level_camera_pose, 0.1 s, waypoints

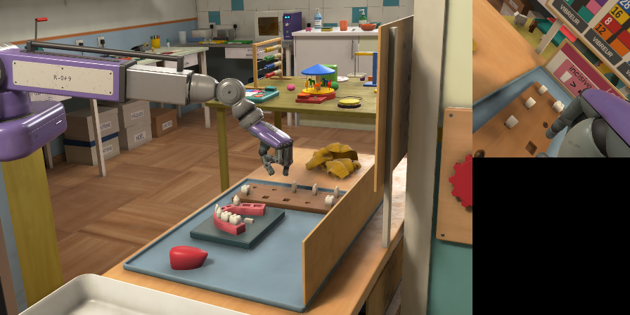R 85 446 1307, 0 100 0, 94 0 -33, 6, tips 15 30 122, 15 66 123, 6 36 87, -9 31 78, -18 32 71. Base. Camera 539, -1 30 95, 100 5 0
R521611577500600500594500467006t500500500i500500500m500500500r500500500l500500500 B500500500

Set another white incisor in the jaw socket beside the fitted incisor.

R527612582500600499592500461007t500499500i500501500r500500498l501500501
